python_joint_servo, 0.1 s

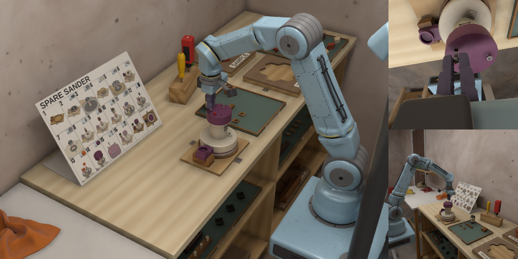R joints -8 21 -15 102 -11 67 -28, 532 -28 1018, 1 0 -100, 0 -100 0, 8. Torso joints 477. Base. Camera -183 1172 1948, 44 -67 -60, -84 -54 -1
arm.servo_j([-0.141, 0.369, -0.264, 1.789, -0.201, 1.164, -0.485])
arm.gripper.move(0.008)
torso.move(0.477)
base.move(0.000, 0.000, 0.000)

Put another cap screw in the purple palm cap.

arm.servo_j([-0.138, 0.371, -0.262, 1.799, -0.191, 1.146, -0.484])
arm.gripper.move(0.000)
base.move(0.000, 0.000, 0.001)
